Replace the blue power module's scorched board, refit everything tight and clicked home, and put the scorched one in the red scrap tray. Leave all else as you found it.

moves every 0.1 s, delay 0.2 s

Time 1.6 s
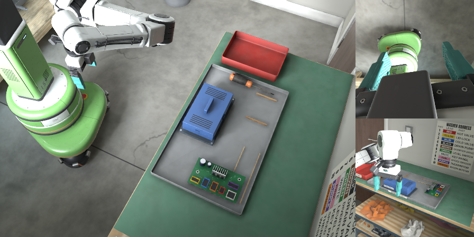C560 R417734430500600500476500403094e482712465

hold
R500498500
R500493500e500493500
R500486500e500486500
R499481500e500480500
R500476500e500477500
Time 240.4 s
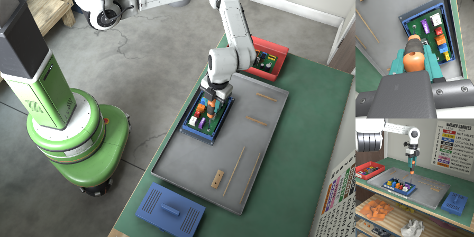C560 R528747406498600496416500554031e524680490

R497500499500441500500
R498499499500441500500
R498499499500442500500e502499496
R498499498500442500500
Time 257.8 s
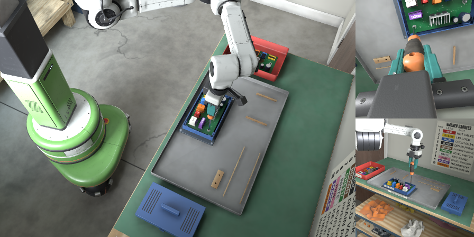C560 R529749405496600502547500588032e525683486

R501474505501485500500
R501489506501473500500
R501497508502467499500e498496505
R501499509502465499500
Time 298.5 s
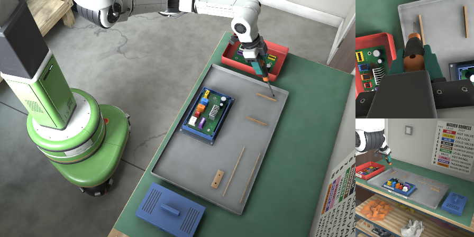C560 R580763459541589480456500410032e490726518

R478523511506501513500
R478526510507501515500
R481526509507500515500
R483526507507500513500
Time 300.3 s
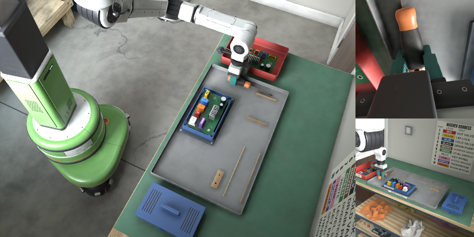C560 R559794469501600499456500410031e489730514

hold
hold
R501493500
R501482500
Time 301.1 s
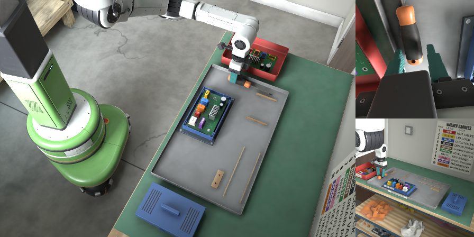C560 R559786469500600500456500410042e490728516

R480488486500530501460
R473494480500540501460
R468497476500545500460e498492507
R466497475500547500500
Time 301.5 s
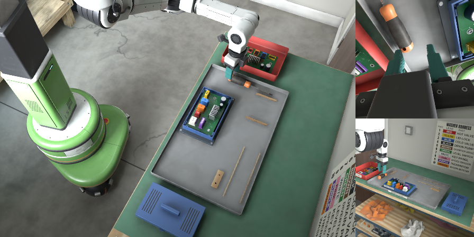C560 R553777465500600500430500428042e491723519

R467497476500547500462
R467497476500547501500
R468498476500546501500
R469500477500545500500
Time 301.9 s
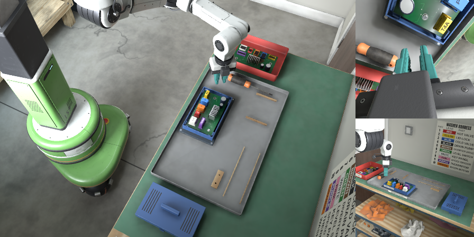C560 R539776454501600500401501489016e491719522

R477504483500534500500e506492500
R488509491500517501500
R496509497
hold
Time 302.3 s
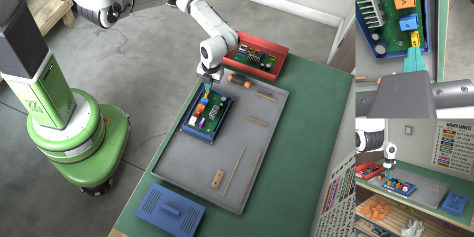C560 R528777446500600501410500543000e493716521

hold
hold
R500506500
R500512499
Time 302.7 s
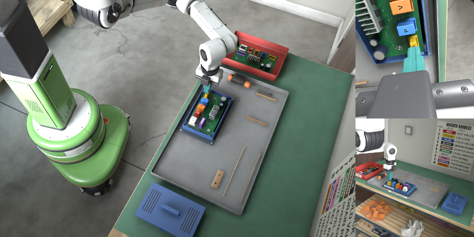C560 R527779446500600500410500544000e493717521

R501514499
R501512499
R500507500
R499505500
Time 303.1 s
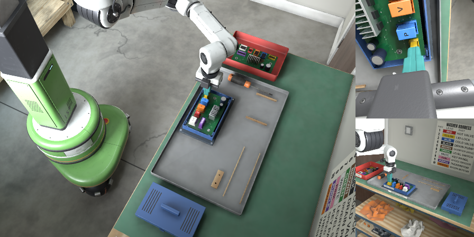C560 R528783446500600500410499544000e493719520

R499499500
R499492497
R494492482
R490498469
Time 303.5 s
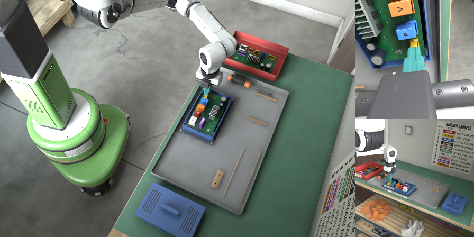C560 R528782446500600500410500544000e493719520

R492507475
R497510491
R500507499
R500505499
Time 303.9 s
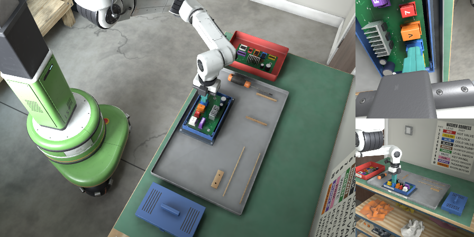C560 R525782437500600501410499544000e497721514

R500500499
R499494497
R492494485
R487499474
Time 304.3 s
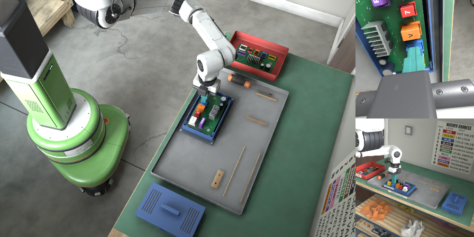C560 R525782436500600501410499544000e497721514

R490507479
R496510492
R499507500
R499505500
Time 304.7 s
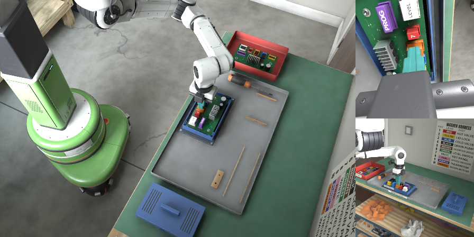C560 R521782429500600501410500544000e501723509

R499500500
R498495498
R492496487
R487501478
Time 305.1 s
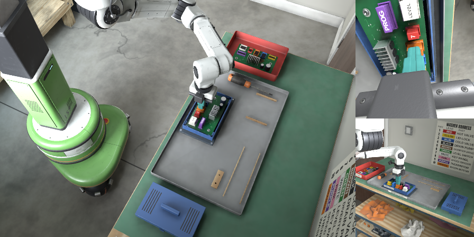C560 R521782429500600500410500544000e501723509

R489508482
R496510493
R499507499
R499505500
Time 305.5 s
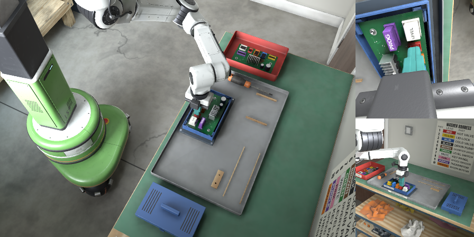C560 R517783422500600501410500544000e503725504

R499500500
R498494497
R491495485
R485500474
R488507478
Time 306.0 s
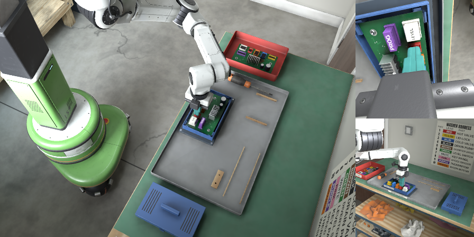C560 R517782422500600501410500544000e503726503

R496510492
R499507500
R499505500
R499497500e503496501
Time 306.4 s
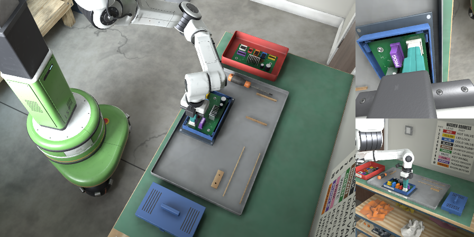C560 R513783414500600500410500544000e506728497

R502490499
R517490494
R529498491
R523506493
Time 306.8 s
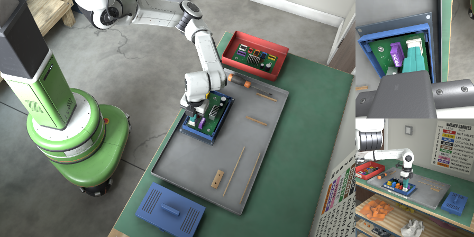C560 R513782414500600500410500544000e507727496

R509510497
R501507499
R501505500
R501500500
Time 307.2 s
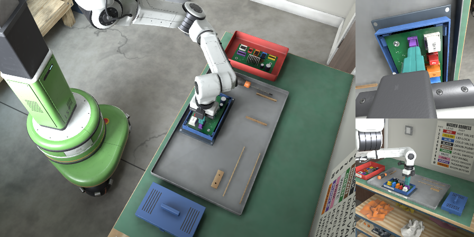C560 R521782412499600500410499544000e509725493

R501494500
R501493500
hold
R499499500
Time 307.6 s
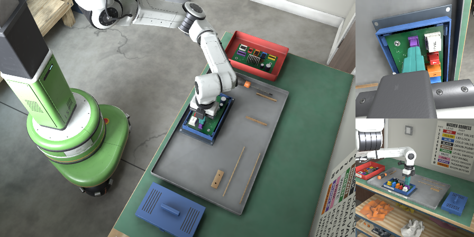C560 R521781411499600501410499544000e510725493

hold
hold
R499494498
R497489493499498500536
R492490478500489500500
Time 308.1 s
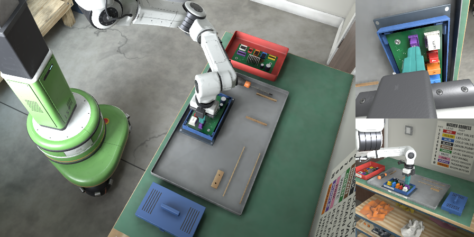C560 R521780412500600500410500544000e510725493

R487494463500480500500
R483497452500475500500e510510453
R482498450500473500500e514500450
R481499449500473500500e512498448
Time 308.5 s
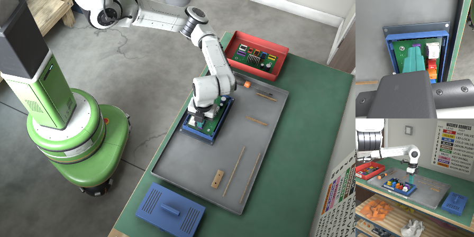C560 R518777403500600500405500530000e512726485

R482499449500473499500
R481499448500473499500e500506447
R481499449500473500500e502496448
R482498449499473500500e500493449
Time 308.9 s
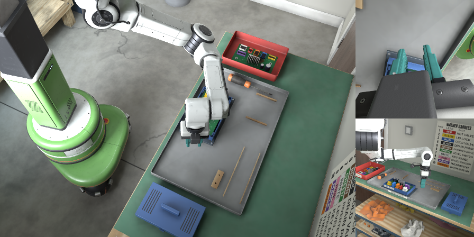C560 R511776381500600500400500491035e516727463

R482498449499473500500e495497449
R482498448499473500500e489500448
R482498448500473499500e486499449
R482498449500473499500e483496450
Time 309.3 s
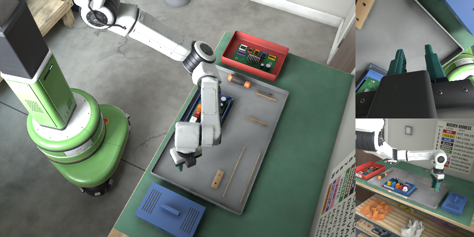C560 R503775360500600500411500454036e516726441

R482499449499474499500e481495452
R483500451499474500500e480493455
R485502456499476500500
R491506472499485500500
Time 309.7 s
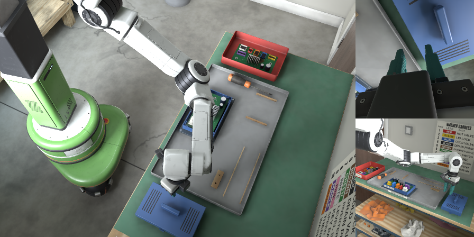C560 R495775338500600501436501423036e509725419

R496510488
R501508497499499499500
hold
R500500500
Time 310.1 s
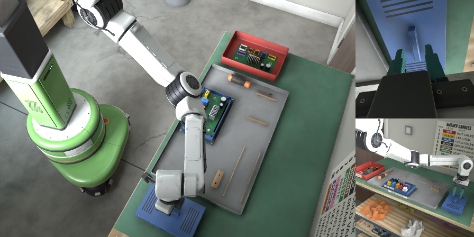C560 R491777326500600501455500411036e502723407

R500500501
hold
hold
R501506501
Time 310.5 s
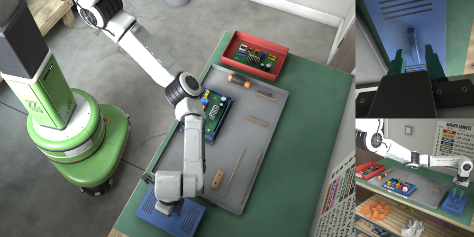C560 R491778325500600500455500411036e502724407

R501513501
R501520501
R500521500
R500514500
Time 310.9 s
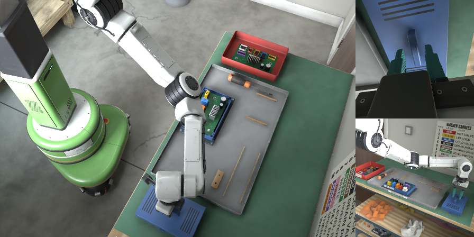C560 R491781326500600500455500411036e502725408

R499505500
hold
R500500500500500500464
hold
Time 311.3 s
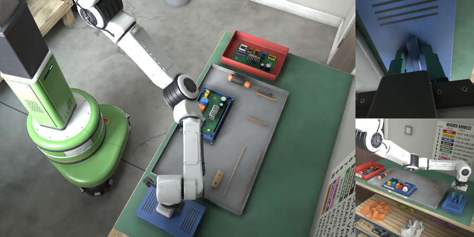C560 R491787326500600500455500411036e500727408

hold
hold
hold
hold
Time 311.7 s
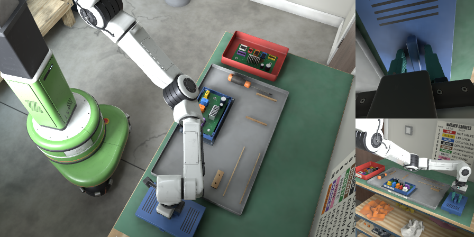C560 R491787326500600500455500411030e500727408

hold
hold
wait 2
R500480500
R500461501e511484499
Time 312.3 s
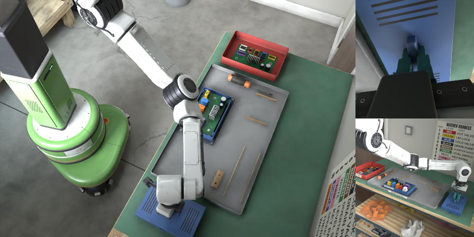C560 R491787326500600500455500411014e500727408

R501454502
R502462506500501501500
R506474517500507501500
R511486529500514500500
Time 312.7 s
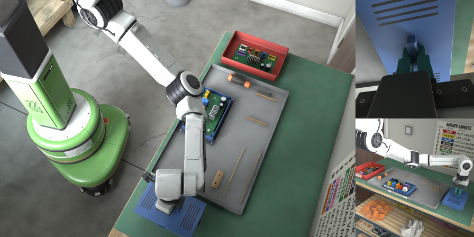C560 R491775326500600500455500411014e503723408

R515496542500520500500
R518499551501523500500e522503548
R520499555501524500500e526493553
R521499556501525500500e523491555
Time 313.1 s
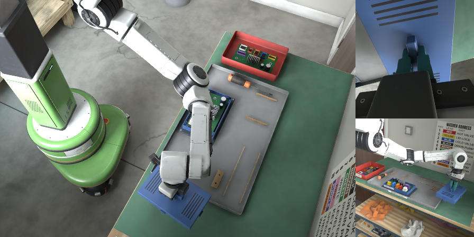C560 R495768337500600499440499420014e510723418

R521500557501525500500e517495557
R520500556500525500500e512497557
R520499556500525500500e508496558
R521499556501525500500e504495558
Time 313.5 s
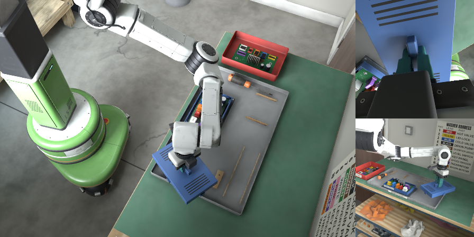C560 R504768361500600499415500447014e519721441

R521499556501525500500e501492557
R521500556501525500500e498490558
R521499556501525500500e494488558
R520499556500524500500e490487557
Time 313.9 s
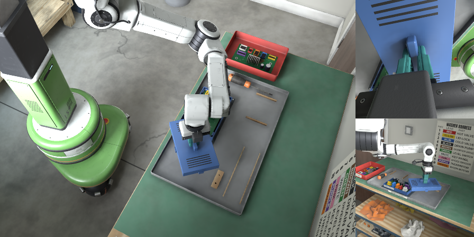C560 R512768384500600499402500481014e521719466

R520499555500524500500e487485555
R520500555501524500500e484485552
R519501552501524500500e482486547
R516504545500521500500e482488540
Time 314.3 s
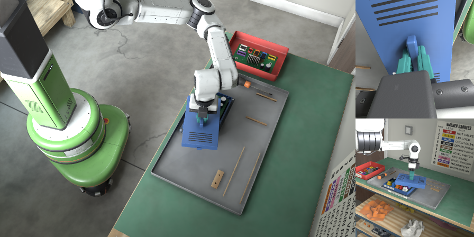C560 R521768408500600499401500517014e517714490

R510508528500513500500
R505510511
R500508501
hold
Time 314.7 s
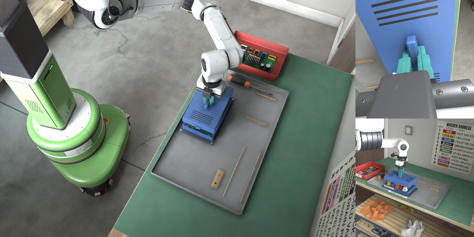C560 R528770426500600499410500544014e510709507

R500499500
hold
R500499500
R500500500
R500502500
R500507500
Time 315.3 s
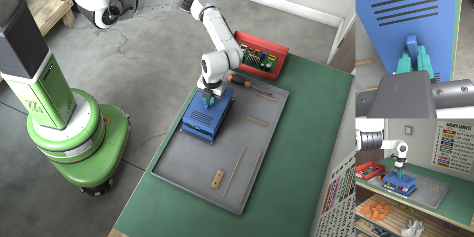C560 R528772426500600500410500544014e509710507

R500514500
R499517500
R499514500
R500508500
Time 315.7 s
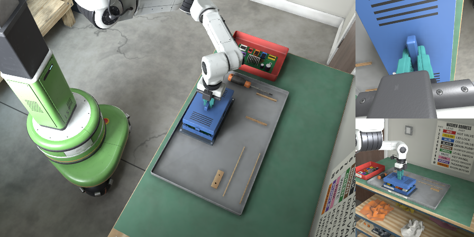C560 R528775426500600500410500544014e509712507

R500503500
R500501500
hold
hold
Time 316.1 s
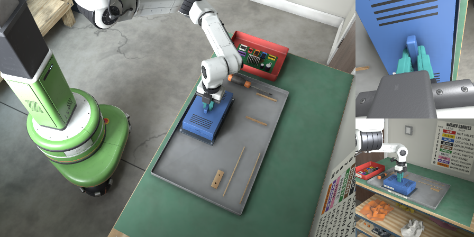C560 R528779426500600500410500544014e508714506

R500507500
R500511500
R500512500
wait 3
R500505500
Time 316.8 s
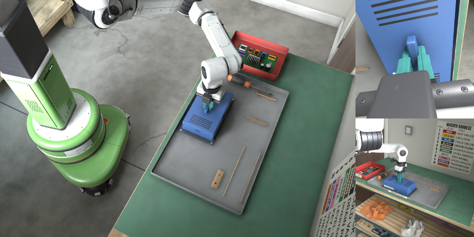C560 R528780426500600499410500544014e508714506

R500499500
R500497500
R500496500
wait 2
R500498500
R500499500501500500536
hold
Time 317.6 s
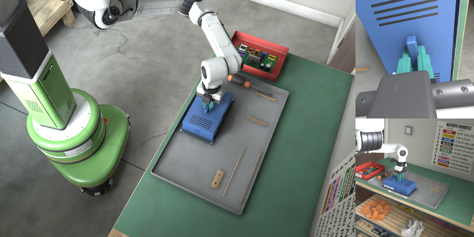C560 R528780426500600499410500544014e508715506

hold
hold
hold
hold
hold
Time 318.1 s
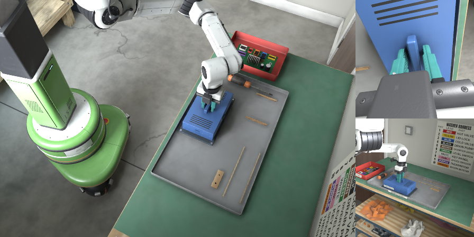C560 R528779426500600500410500544034e508714506

hold
R500497500
R500482500
R499465500
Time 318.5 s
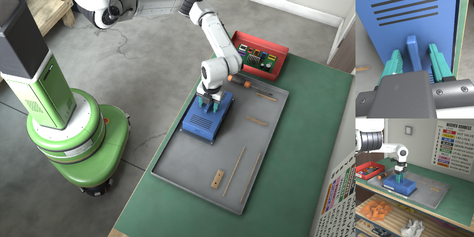C560 R528779426500600500410500544050e508714506

R499456500e508477503
R500456500e508476503
R500457500e508476501
R499460500500500500500
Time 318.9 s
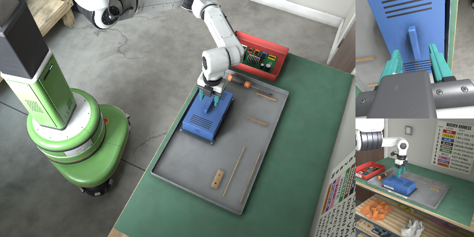C560 R528765426500600500410500544050e510708507

R499475500
R500491500
hold
hold
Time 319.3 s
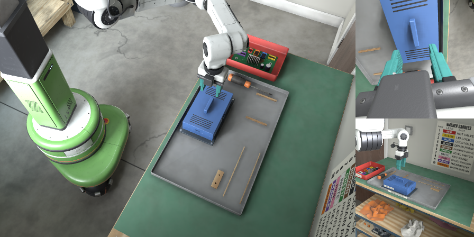C560 R528752426501600500410500544050e513700507

hold
hold
hold
hold
